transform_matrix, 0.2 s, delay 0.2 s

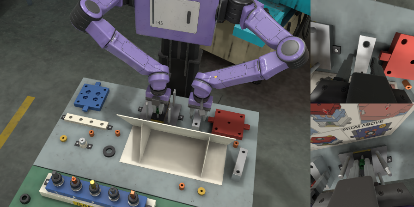R 371 1 915, 0 0 -100, 0 -100 0, 14. L 321 170 865, 0 0 -100, -1 100 0, 46. Base. Camera 1202 211 1975, -62 -17 -77, -26 97 0
right matrix: 1.000 0.000 -0.002 0.371 0.000 -1.000 -0.002 0.001 -0.002 0.002 -1.000 0.915; gripper: 0.014
left matrix: -1.000 -0.007 -0.001 0.321 -0.007 1.000 0.000 0.170 0.001 0.000 -1.000 0.865; gripper: 0.046
base: 0.000 0.000 0.000

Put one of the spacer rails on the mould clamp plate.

right matrix: 1.000 0.000 -0.001 0.371 0.000 -1.000 -0.002 0.001 -0.001 0.002 -1.000 0.889; gripper: 0.000
left matrix: -1.000 -0.008 0.002 0.321 -0.008 1.000 0.001 0.170 -0.002 0.001 -1.000 0.864; gripper: 0.021
